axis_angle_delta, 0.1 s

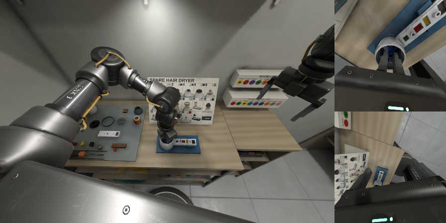R 485 -310 341, 0 0 -100, -73 -69 0, 110. L 411 81 68, 0 0 -100, -71 -71 0, 14. Base. Camera 126 17 640, 64 14 -76, 21 -98 0

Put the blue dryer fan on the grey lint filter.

right position: 0.0 0.0 0.0
left position: 0.0 0.0 -1.0; rotation: -0.50 -0.86 0.03 0.2; gripper: 1.0
base: 0.0 0.0 0.0
